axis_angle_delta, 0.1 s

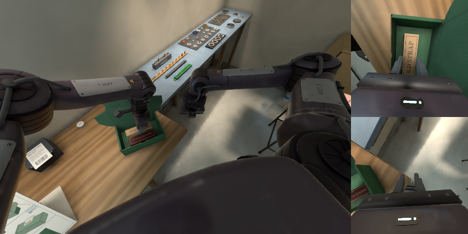R 467 -265 127, 32 -12 -94, -38 -93 0, 26. L 499 0 116, 0 23 -97, 100 1 0, 35. Base. Camera 122 -32 695, 52 -23 -82, -41 -91 0

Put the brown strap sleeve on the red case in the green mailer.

right position: 0.0 0.0 0.0
left position: -0.1 -0.3 -2.7; rotation: -0.17 0.16 0.97 0.1; gripper: 3.3
base: 0.0 0.0 0.0
